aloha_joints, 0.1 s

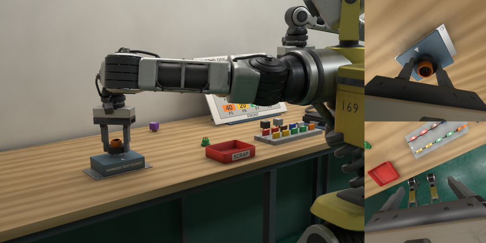R joints 107 34 -82 110 109 -101 79, 369 -100 215, 0 0 -100, 0 -100 0, 110. L joints 111 74 -119 86 96 -82 156, 430 473 67, 0 0 -100, 57 82 0, 52. Torso joints 332. Base. Camera -717 716 407, 91 -36 -23, -37 -93 -3
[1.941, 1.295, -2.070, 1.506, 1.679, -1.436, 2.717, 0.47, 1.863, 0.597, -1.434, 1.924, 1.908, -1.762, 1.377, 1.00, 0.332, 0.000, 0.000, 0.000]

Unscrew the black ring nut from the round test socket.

[1.943, 1.295, -2.068, 1.505, 1.680, -1.441, 2.716, 0.57, 1.863, 0.598, -1.434, 1.925, 1.907, -1.761, 1.377, 1.00, 0.332, 0.000, 0.000, 0.000]
